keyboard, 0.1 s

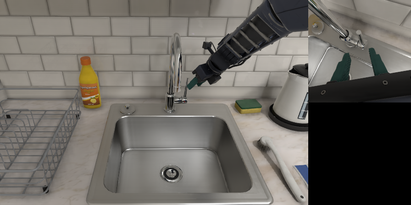R 161 435 812, -39 81 45, 79 4 61, 40. Camera 584, 0 54 84, 100 -1 0

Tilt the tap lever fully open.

> a5 f4 w8 x14
